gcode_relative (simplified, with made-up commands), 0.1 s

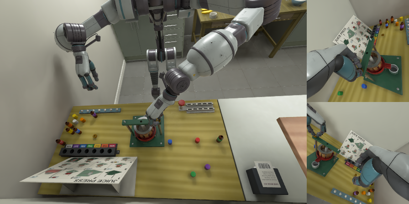R 538 -350 367, 3 0 -100, 100 0 3, 41, tips 21 27 153, 34 89 154, 9 88 155. L 712 -12 242, 0 0 -100, -66 76 0, 6, tips 26 -46 151, 33 -71 153, 8 -74 154. Base. Camera 1045 54 899, -55 -12 -82, -2 99 -13

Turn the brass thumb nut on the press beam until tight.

T1 G91 G1 X0.0 Y0.0 Z0.0 A0.0 B0.0 C0.0 S40.6
T2 G91 G1 X-0.4 Y-0.1 Z0.1 A0.0 B-0.1 C-5.9 S0.0
